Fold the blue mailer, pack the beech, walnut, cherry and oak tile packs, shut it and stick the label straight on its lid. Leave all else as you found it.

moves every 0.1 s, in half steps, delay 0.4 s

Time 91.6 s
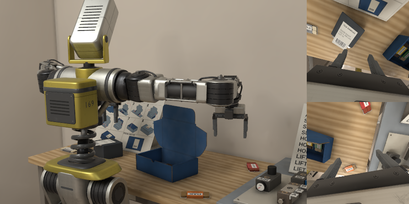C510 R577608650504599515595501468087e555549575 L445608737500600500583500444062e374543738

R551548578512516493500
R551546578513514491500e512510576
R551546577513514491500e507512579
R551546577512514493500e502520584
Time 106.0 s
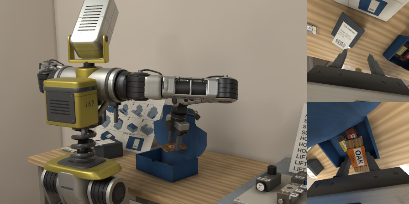C510 R518621675483596524554529421045e562552601 L445608737500600500583500444062e374543738

R479504531502486492500
R477524531487498486500e505498588
R477548531470510481500
R477562531459520476500
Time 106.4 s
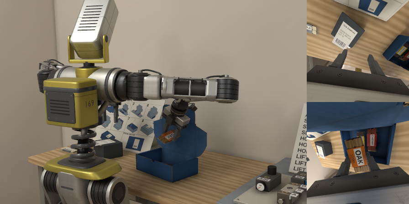C510 R514614682473587540571546448045e561552598 L445608737500600500583500444062e374543738

R478562527457522476500
R480558521460520479500
R486560515471516484500
R495562511484510489500
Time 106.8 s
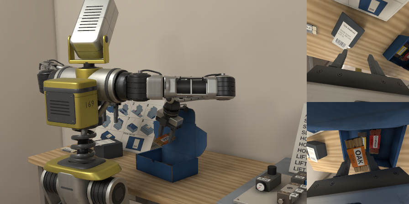C510 R509623689486596522573525437045e561553623 L445608737500600500583500444062e374544738

R502564507493504496500
R505566505e489528511
R505566504e490528507
R503562503e491530504
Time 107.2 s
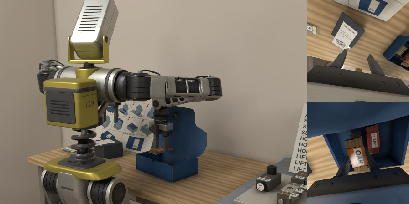C510 R506636693500600501566501425045e553558643 L445608737500600500583500444062e374544738

R502538501
hold
R499500502
hold
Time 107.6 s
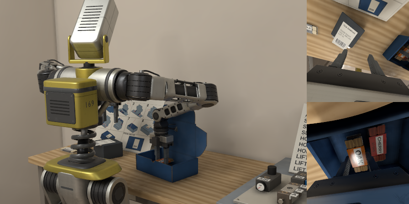C510 R507650694500600500566500425045e550565645 L445608737500600500583500444062e374544738

R500500500500500500517
hold
hold
hold
hold
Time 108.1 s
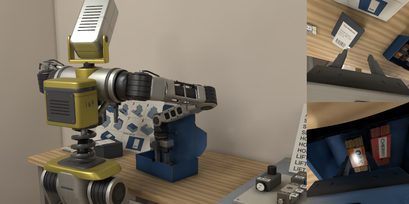C510 R507652694500600500566500425045e550566645 L445608737500600500583500444062e374544738

hold
R499466498
R495430496
R495418495
R499422487e514458487
R510432472e523456469
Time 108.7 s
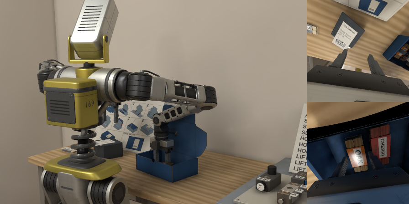C510 R507651694500600500566500425062e551565645 L445608737500600500583500444062e374544738

R524440453
R537448435
R543452429
R546456424
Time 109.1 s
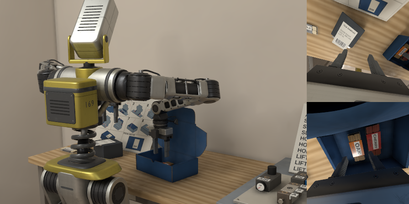C510 R506634692500600500566500425062e554556641 L445608737500600500583500444062e374543738

R546456424
R546456424
R543458429
R527474456
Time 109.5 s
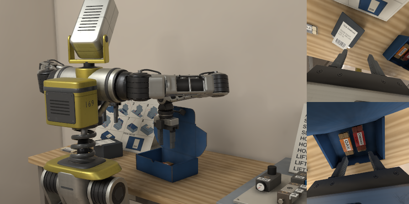C510 R514623678500600501566500425062e561550622 L445608737500600500583500444062e374543738

hold
hold
hold
hold
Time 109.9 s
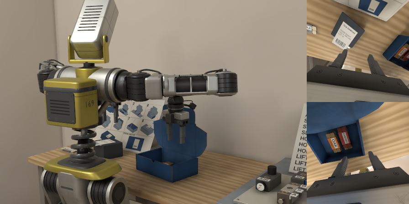C510 R523613662500600501566501425062e562547601 L445608737500600500583500444062e374543738

hold
B498500495
B495500482
R501500498 B490500465
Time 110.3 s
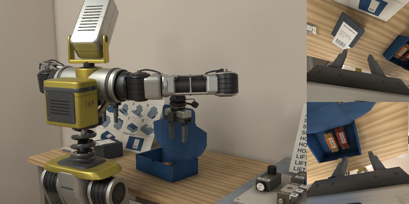C510 R524613661500600500566500425062e562547601 L445608737500600500583500444062e374543738

R501500496 L502498499 B485501450
B482501440
L501500498 B481501437
B482501441
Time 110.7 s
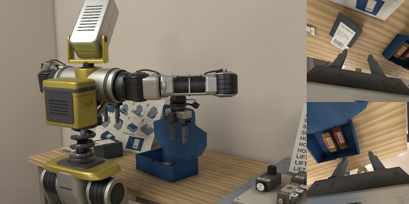C510 R524613655500600500562500422062e559547593 L450608735500600500580500440062e378543740

B485501451
B490500466
B496500484
R501500504 L499500504
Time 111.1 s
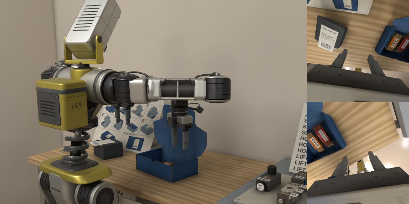C510 R523613631500600500547500412062e546547564 L465608723500600500567500426062e396543741

hold
hold
R501500498
L501500498
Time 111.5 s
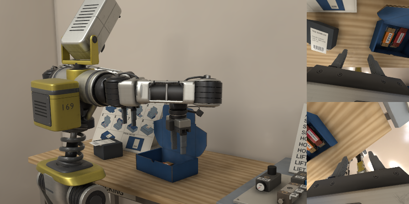C510 R522613623500600500541500409062e540547555 L470608719500600500563500422062e401543741

hold
hold
R516496523509474498500 L516502511499524487500
R533492545518448497500 L534504520497546474500
